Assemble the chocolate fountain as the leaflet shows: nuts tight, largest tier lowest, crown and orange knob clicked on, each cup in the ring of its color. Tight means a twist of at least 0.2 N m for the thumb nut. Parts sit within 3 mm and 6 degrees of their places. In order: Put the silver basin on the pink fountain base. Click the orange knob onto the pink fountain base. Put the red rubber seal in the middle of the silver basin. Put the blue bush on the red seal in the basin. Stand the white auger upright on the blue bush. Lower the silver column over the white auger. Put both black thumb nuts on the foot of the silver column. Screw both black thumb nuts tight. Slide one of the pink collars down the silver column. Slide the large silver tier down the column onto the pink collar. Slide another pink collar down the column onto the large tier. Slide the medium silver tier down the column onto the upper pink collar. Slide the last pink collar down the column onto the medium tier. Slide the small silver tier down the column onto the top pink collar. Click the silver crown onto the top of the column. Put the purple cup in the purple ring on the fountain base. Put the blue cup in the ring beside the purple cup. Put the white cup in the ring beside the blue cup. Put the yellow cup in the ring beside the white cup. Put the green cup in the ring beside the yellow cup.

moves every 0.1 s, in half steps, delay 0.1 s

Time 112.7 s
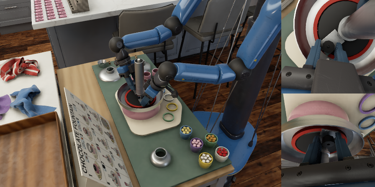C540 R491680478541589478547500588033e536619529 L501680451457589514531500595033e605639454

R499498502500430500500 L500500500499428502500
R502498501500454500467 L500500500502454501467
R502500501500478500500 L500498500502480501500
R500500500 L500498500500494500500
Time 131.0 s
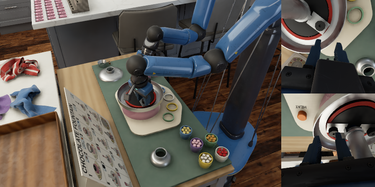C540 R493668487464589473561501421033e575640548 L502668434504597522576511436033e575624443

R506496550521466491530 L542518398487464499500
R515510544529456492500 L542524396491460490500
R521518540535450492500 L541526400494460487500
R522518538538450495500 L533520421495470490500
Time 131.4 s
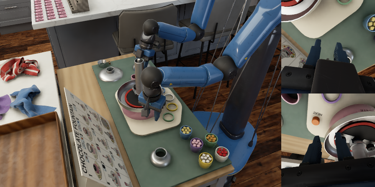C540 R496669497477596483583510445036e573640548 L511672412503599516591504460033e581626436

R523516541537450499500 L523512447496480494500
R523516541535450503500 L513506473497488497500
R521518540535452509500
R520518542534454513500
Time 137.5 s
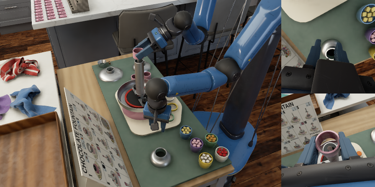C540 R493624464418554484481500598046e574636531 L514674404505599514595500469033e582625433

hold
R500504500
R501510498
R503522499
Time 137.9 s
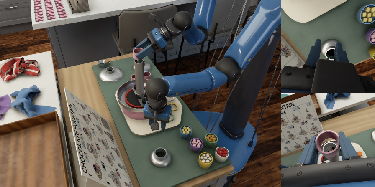C540 R493624464417554483480500598046e574637532 L514674404505599514595500469033e582625433

R502534501
R499552502
R499566502
R500578500
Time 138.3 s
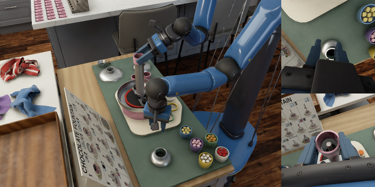C540 R493634464417554484481500598046e576638537 L514674405505599514595500469033e582625433

R502586501501500498500
R502588501
R500586500500500500500
R502586501
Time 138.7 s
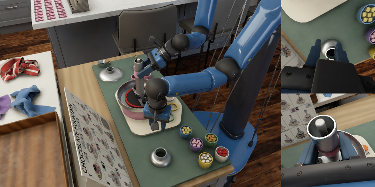C540 R493653464418555484481500598046e579640542 L514674404505599514595500469033e582625433

R503582499
R500568500
R502552501
R502530501
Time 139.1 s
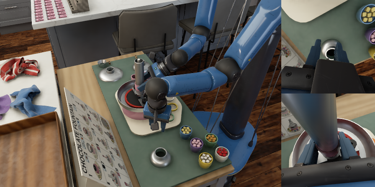C540 R493668464418554484481500598046e580640543 L514674405505599514595500469033e582625433

R500514500
R500504500
hold
hold
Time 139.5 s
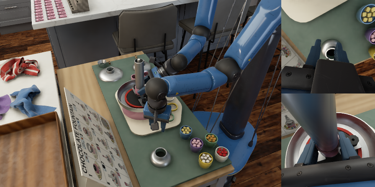C540 R493672464418554484481500598046e580640543 L514674405505599514595500469033e582625433

R500500500500500500512
hold
hold
hold
hold
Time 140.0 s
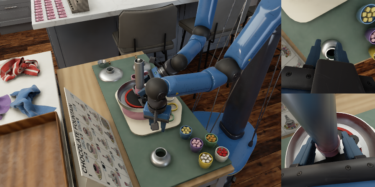C540 R493672464418554484481500598058e580640543 L514674405505599514595500469033e582625433

hold
R506494502
R514488503
R530474505
R550456511
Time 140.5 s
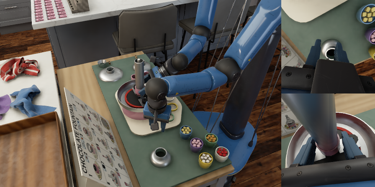C540 R495671464418554484481500598058e581640544 L514674404505599514595500469033e582625433

R559446519
R560444528500502500500
R536458546499504502500
R494480571499508502500
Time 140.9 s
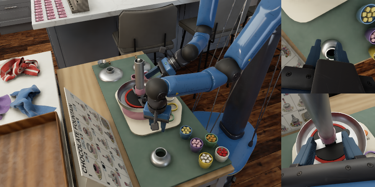C540 R507660468418554484481500598058e585641550 L514674404505599514595500469033e582625433

R458500591500512504505
R439512603500512504500
R433518607500512504500
R430518608500514506500
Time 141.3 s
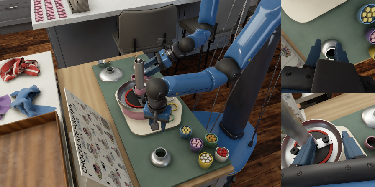C540 R498660490415552491489500599063e591642562 L514674405505599514595500469033e582625433

R428520603500514506500
R423526599500514504500
R417532592500514504500
R410538583500512504500
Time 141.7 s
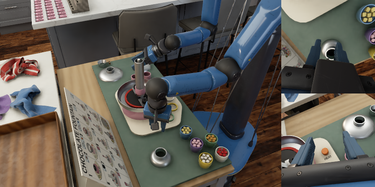C540 R481665512413549499499500600063e594641562 L514674405505599514595500469033e582625433

R406540577500512506500
R405542575500514506500
R405542573502514505500
R409538570502512505500
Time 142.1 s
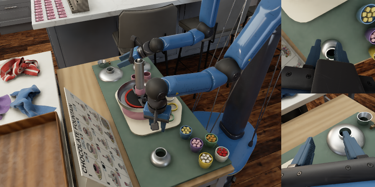C540 R461674529412546508509500600063e584642556 L514674404505599514595500469033e582625433

R426532559501510503500
R448522540499508502500
R471512521499504502500
hold
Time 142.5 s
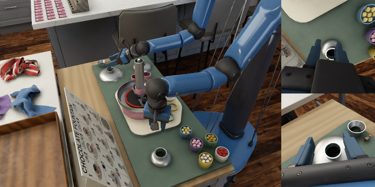C540 R446681540411544514515501599063e574640554 L514674405505599514595500469033e582625433

R499500502
hold
hold
R501514498
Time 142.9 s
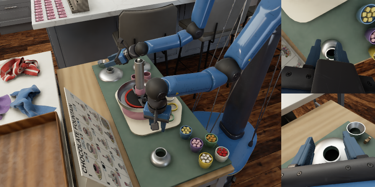C540 R446681541411544514515500599063e573640554 L514674405505599514595500469033e582625433

R501530498
R503546499
R503554499
R502542501
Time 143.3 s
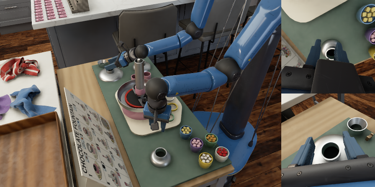C540 R446687540411544514516500599063e572640554 L514674405505599514595500469033e582625433

R500524500500500500460
R500510500500500500460
R500502500500500500460
R502498501500500500460
